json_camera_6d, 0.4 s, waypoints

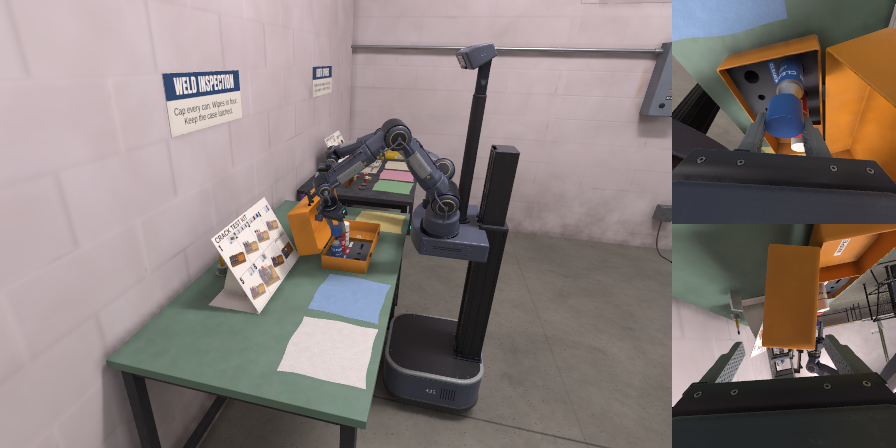R -46 -219 1923, -15 75 -64, 97 -1 -23, 104. L 6 17 1526, 23 70 68, -84 -21 50, 43. Base. Camera 804, 2 -92 -40
{"right": {"position": [-0.046, -0.219, 1.923], "rotation": [0.176, 0.658, 0.732, 0.973, -0.006, -0.229], "gripper": 0.104}, "left": {"position": [0.006, 0.017, 1.526], "rotation": [-0.489, 0.688, -0.536, -0.840, -0.207, 0.501], "gripper": 0.043}, "base": [0.000, 0.000, 0.000]}

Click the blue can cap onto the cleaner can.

{"right": {"position": [-0.050, -0.223, 1.946], "rotation": [0.002, 0.515, 0.857, 0.989, 0.128, -0.079], "gripper": 0.099}, "left": {"position": [0.009, 0.022, 1.543], "rotation": [-0.489, 0.689, -0.535, -0.840, -0.208, 0.501], "gripper": 0.042}, "base": [0.000, 0.000, 0.000]}
